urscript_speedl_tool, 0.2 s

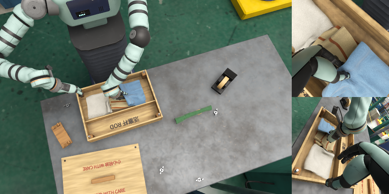R -346 1028 355, -9 100 0, 99 9 -11, 50, tips 13 8 105, 17 71 105, 4 70 105. L -109 1197 402, 70 68 22, 65 -73 21, 0, tips 13 -29 105, 18 -42 105, 1 -41 107. Base. Camera 2091, 1 95 31, 100 -1 0

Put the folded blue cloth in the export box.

speedl(in_tool([0.000, 0.000, 0.000, 0.00, 0.00, 0.00]), a=5) # right
rq_move(95) # right
set_thumb([0.000, 0.000, 0.000]) # right
set_index([0.000, 0.000, 0.000]) # right
set_middle([0.000, 0.000, 0.000]) # right
speedl(in_tool([-0.001, 0.002, -0.008, 0.04, 0.01, 0.01]), a=5) # left
rq_move(255) # left
set_thumb([-0.005, 0.018, 0.009]) # left
set_index([0.003, -0.020, 0.008]) # left
set_middle([-0.005, -0.018, 0.007]) # left
set_base([0.000, 0.000, 0.00])
